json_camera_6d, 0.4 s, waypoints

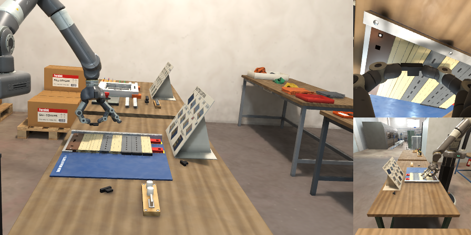R -391 25 1762, 2 99 13, 89 -8 45, 33, tips 0 -30 158, 30 113 166, 0 27 160, -30 113 166. Base. Camera 541, 9 -97 -23
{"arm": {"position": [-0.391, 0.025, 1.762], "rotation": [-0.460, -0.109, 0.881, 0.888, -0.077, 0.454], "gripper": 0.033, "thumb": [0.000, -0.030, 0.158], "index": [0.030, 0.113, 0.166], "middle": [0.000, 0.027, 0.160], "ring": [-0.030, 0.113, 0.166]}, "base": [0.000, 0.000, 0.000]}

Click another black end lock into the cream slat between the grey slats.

{"arm": {"position": [-0.358, 0.040, 1.708], "rotation": [0.307, -0.056, 0.950, 0.948, 0.106, -0.300], "gripper": 0.018, "thumb": [0.000, -0.029, 0.157], "index": [0.030, 0.113, 0.166], "middle": [0.000, 0.025, 0.159], "ring": [-0.030, 0.114, 0.165]}, "base": [0.000, 0.000, 0.001]}
